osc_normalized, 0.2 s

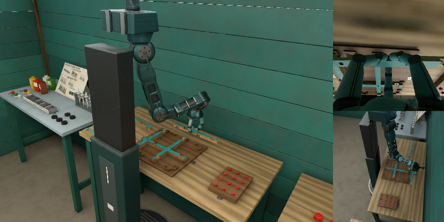R 397 -122 83, -2 -2 -100, -43 -90 3, 16, tips 0 -11 147, 9 5 149, -23 14 153. Base. Camera -753 -826 836, 71 57 -43, 63 -77 2

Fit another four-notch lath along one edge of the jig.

[-0.180, 0.283, -0.024, 0.009, -0.023, -0.046, 0.98, 0.000, 0.000, 0.000, 0.000, 0.000, 0.000, 0.000, 0.000, 0.000, 0.000, 0.000, 0.000]
